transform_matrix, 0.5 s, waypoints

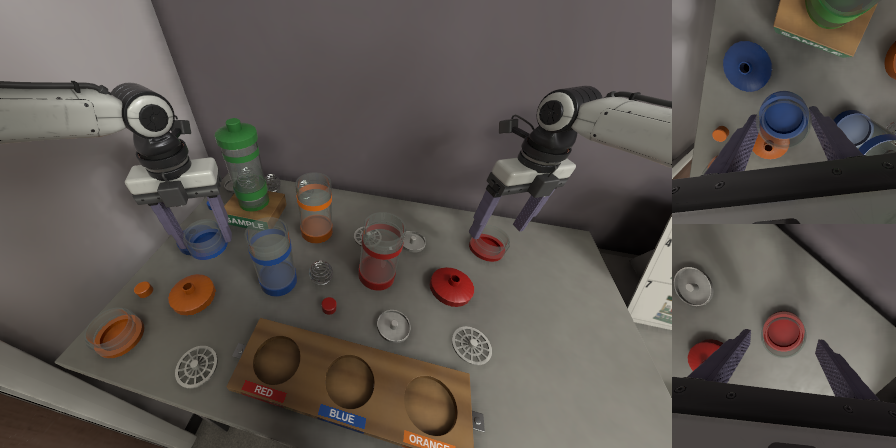R 595 -324 72, 0 0 -100, 26 -97 0, 98. L 519 288 89, 0 0 -100, 26 -97 0, 75. Base. Head 3 45. Camera 151 4 513, 70 4 -71, 5 -100 0
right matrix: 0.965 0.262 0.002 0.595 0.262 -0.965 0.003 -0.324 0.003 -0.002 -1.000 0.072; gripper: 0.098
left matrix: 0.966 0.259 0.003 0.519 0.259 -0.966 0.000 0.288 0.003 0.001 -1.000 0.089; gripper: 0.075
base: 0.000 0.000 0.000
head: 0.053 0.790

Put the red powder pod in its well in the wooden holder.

right matrix: 0.965 0.262 0.003 0.595 0.262 -0.965 0.003 -0.324 0.003 -0.002 -1.000 0.071
left matrix: 0.967 0.257 -0.002 0.397 0.257 -0.967 0.000 0.257 -0.002 -0.001 -1.000 0.114; gripper: 0.063
